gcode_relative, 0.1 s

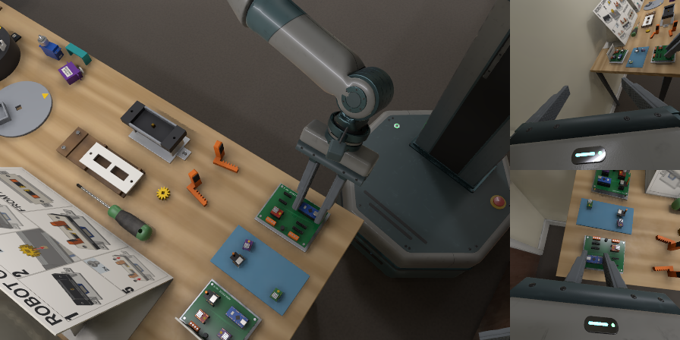R 537 -92 44, 50 9 -86, 18 -98 0, 38. L 607 275 240, 70 -52 -48, -70 -65 -31, 128. Camera 795 72 851, -27 -33 -90, -72 70 -4

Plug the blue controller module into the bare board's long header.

T1 G91 G1 X0.1 Y0.1 Z-2.3 A0.0 B0.0 C0.0 S28.6
T2 G91 G1 X0.0 Y0.1 Z0.0
